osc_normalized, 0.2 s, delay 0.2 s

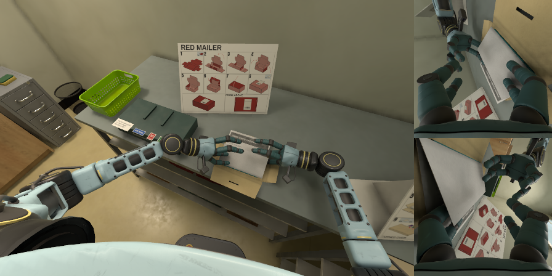R 474 -116 866, 23 94 -25, -24 30 92, 82, tips 18 -50 131, 19 48 131, -19 48 131, -19 -48 131. L 439 -21 878, 24 -90 -37, -5 37 -93, 79, tips 19 48 131, 19 -48 131, -19 -48 131, -19 47 132. Base. Head 10 54. Camera 123 13 1396, 57 10 -81, 18 -98 0

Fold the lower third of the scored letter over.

[0.033, -0.111, 0.022, 0.008, 0.071, -0.008, -0.58, -0.001, 0.025, 0.004, 0.000, 0.000, 0.000, 0.000, 0.000, 0.000, 0.000, 0.000, 0.000, -0.009, 0.003, -0.037, 0.005, -0.040, -0.002, -0.41, 0.000, 0.000, 0.000, 0.000, 0.000, 0.000, 0.000, 0.000, 0.000, 0.000, 0.000, 0.000, 0.000, 0.000, 0.000, 0.000, 0.000]
